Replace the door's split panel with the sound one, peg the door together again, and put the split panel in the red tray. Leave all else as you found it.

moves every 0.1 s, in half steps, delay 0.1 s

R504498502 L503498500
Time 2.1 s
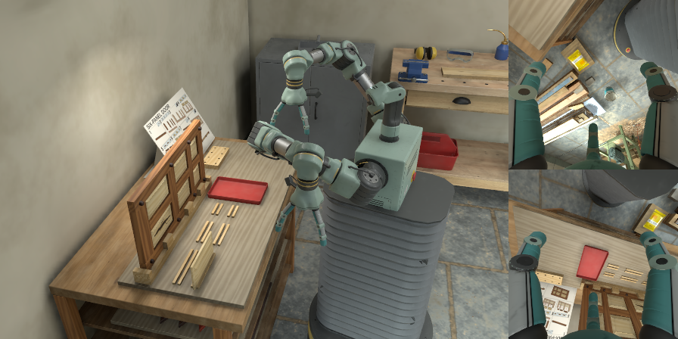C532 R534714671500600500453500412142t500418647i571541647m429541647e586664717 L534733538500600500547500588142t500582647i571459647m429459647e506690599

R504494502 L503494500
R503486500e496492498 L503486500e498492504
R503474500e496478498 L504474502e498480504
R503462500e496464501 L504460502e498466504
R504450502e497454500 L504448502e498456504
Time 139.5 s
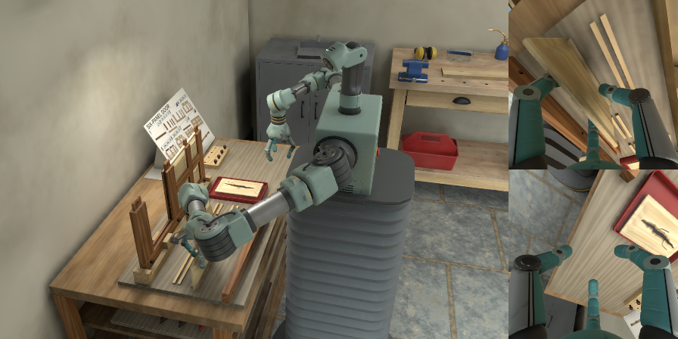C532 R520759690500600500404500526072t500456647i538522646m462522647e577690730 L449776558500600499404500526061t500515644i543475647m456474646e473705493

Lt500489496
Lt500489496
Lt500490497
Lt500491497
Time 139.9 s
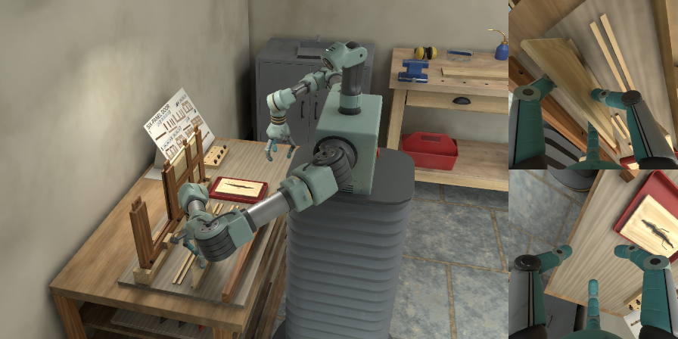C532 R520759690500600500404500526072t500456647i538522646m462522647e577690730 L449776558500600499404500526055t500504641i543473647m456473646e473705493

Lt500489495
Lt500488494
Lm500504500
Li500506499m501506500
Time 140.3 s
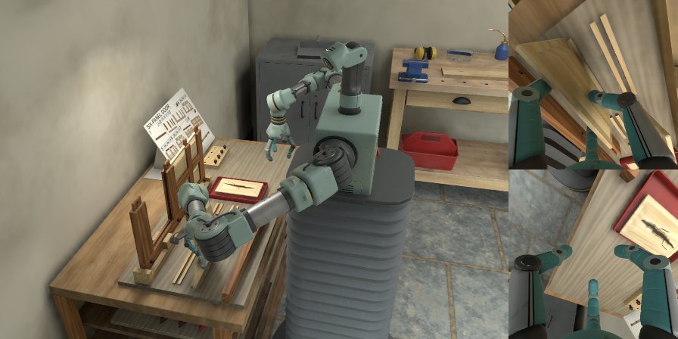C532 R520759690500600500404500526072t500456647i538522646m462522647e577690730 L449777558500600499404500526056t500499641i543470647m456470646e473705493

Lt500492495i499507500
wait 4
L500498500
L497498500
hold
L497494500
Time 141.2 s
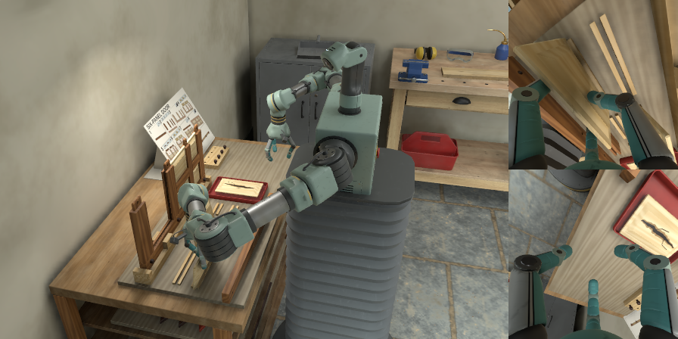C532 R520759690500600500404500526072t500456647i538522646m462522647e577690730 L449777558500600499404500526056t500498641i543469647m456469646e473705493

L497476500
L499454498
L499424498
L502400499
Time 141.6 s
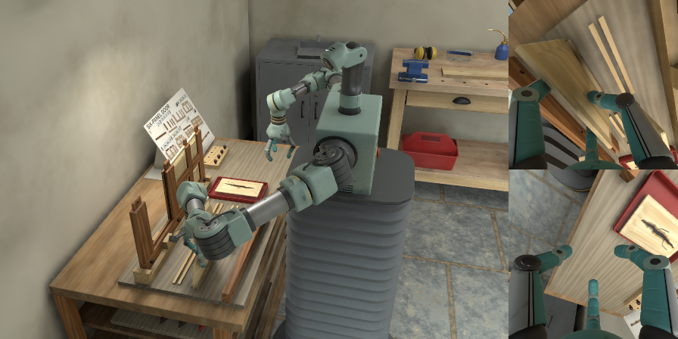C532 R520759690500600500404500526072t500456647i538522646m462522647e577690730 L448772558500600500404500526056t500498641i543470647m456470646e472702492

L500380503
L498368507
L492362515
L484362524
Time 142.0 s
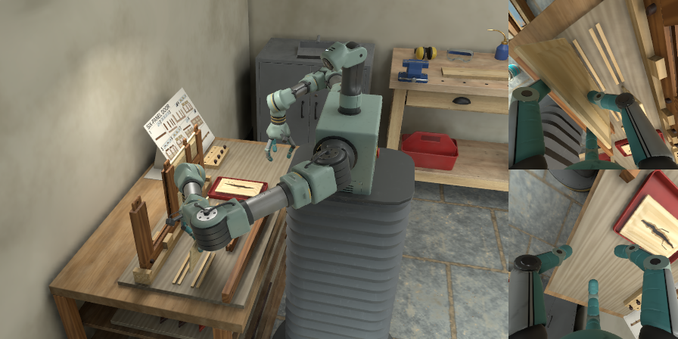C532 R520759690500600500404500526072t500456647i538522646m462522647e577690730 L447753559500600500404500526056t500498641i543470647m456470646e470690492

L478364535
L471366543
L470368547
L467370550
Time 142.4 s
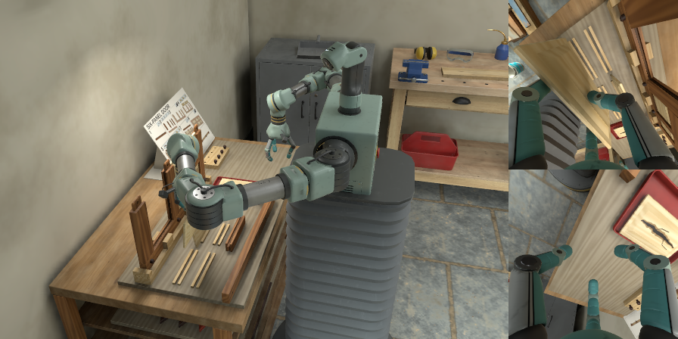C532 R520759690500600500404500526072t500456647i538522646m462522647e577690730 L443731565500600500404500526056t500498641i543470647m456470646e466676500

L467370550
L462372551
L448384550
L430400550502500499500
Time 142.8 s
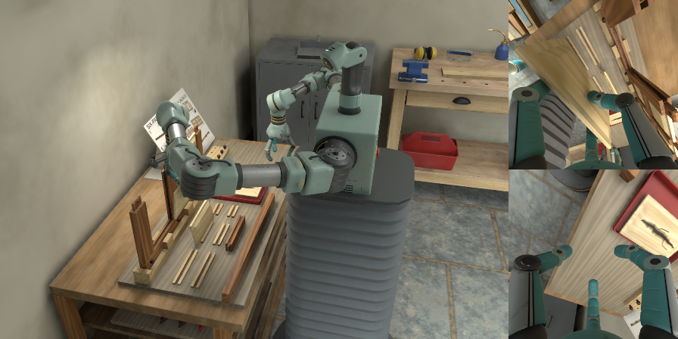C532 R520759690500600500404500526072t500456647i538522646m462522647e577690730 L437709574500600499404500526056t500498641i543470647m456470646e464662512

L410432546
L399460539500500497500
L404484530
L418494521499500498500
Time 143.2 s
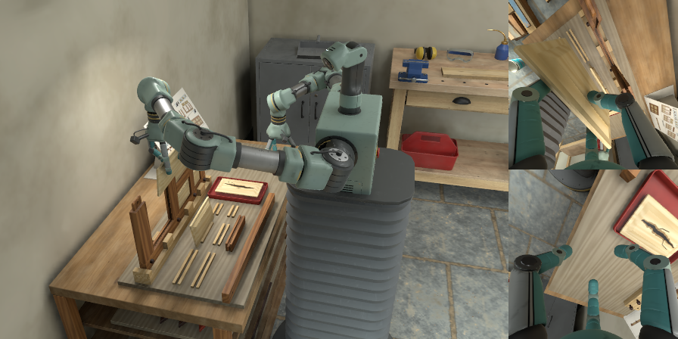C532 R520759690500600500404500526072t500456647i538522646m462522647e577690730 L422699582502600500404502527056t500498641i543470647m456470646e463654530

L440498513
L460500506500500500500
L479500500
hold
